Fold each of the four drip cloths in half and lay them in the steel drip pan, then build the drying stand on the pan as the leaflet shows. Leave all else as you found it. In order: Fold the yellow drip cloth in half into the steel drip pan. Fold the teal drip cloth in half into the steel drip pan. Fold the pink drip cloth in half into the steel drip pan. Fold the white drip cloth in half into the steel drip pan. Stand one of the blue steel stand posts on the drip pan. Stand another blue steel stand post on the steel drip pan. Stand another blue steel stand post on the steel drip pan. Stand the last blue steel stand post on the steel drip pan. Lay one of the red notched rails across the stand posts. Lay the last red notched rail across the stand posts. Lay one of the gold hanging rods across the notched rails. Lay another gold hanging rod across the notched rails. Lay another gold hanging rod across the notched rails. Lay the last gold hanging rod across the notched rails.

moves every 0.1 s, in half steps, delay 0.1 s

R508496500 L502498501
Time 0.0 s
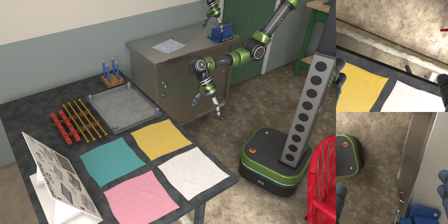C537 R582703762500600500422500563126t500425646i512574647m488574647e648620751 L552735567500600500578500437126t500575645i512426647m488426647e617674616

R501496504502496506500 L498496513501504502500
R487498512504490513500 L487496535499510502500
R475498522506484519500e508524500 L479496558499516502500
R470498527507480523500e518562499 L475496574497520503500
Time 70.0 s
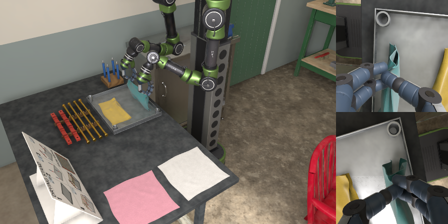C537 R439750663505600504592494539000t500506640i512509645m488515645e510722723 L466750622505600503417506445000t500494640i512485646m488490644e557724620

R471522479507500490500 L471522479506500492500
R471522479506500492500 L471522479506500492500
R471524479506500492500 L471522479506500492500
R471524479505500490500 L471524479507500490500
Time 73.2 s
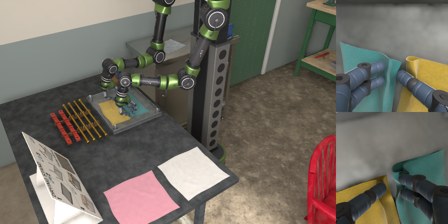C537 R416771647526595518588468536024t500479645i512520647m488521646e483723699 L444771606526595518421532447023t500520645i512480647m488480647e530719616

R489494491486500523500t500499500 L490494493484500523500t500501500
R485492490484500523500 L485492490484500523500
R482490488484500523500 L484490488486500523500
R484484488485500521500 L484484488487500520500
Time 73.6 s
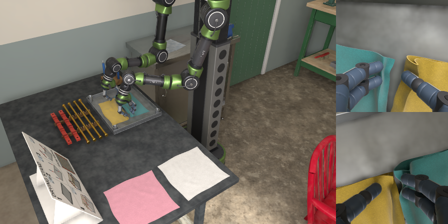C537 R413770645513599509591485538027t500477646i512521646m488521647e488723703 L441770604513599509418516445026t500522645i512479647m488479646e535721617

R487476491488500518500i500501500m500501500 L487476489488500518500t500501500i500499500m500499500
R496470495491500513500 L496472495491500513500
R506468500494498508500t500498500i500502500m500502500 L506468500494500508500t500502500i500498500m500498500
R516466504 L516466506495500506500
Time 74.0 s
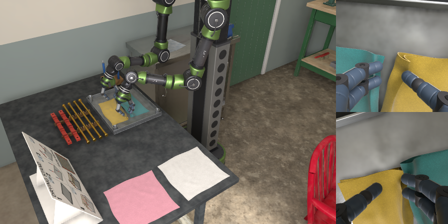C537 R412767644505600504592494539027t500477645i512522647m488522647e490724705 L440767603505600504417506444027t500523646i512478647m488478647e537721618

R521462507497498503500t500497500i500503500m500503500 L521462507t500503500i500498500m500498500
R523458508497498503500i500502500 L525458507497498503500t500502500i500498500
R525456507497498505500t500498500i500503500m500503500 L525454507497498503500t500503500i500497500m500497500
R525454507497496505500 L525454507497498505500m500498500
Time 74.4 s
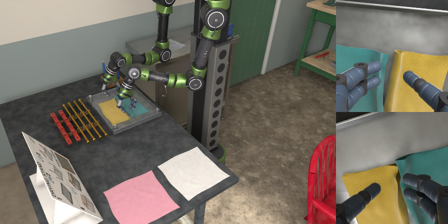C537 R414761645503600502592497540033t500474646i512524647m488524647e493724707 L443761604503600502417503444032t500525646i512476647m488476647e541722618

R523456508t500498500i500502500 L525456507i500498500m500498500
R521462508499496502500 L523462506499498502500t500501500
R519468507499498502500 L518468505499498502500m500499500
L514480504
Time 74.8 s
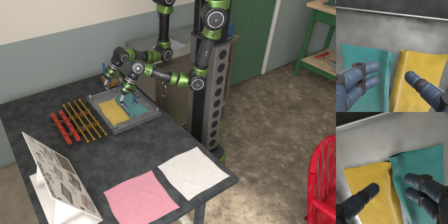C537 R418753646500600500591500542037t500473646i512526647m488526647e495724709 L446753605500600500418500443036t500527646i512474647m488474647e543723619

R507488502
hold
hold
hold
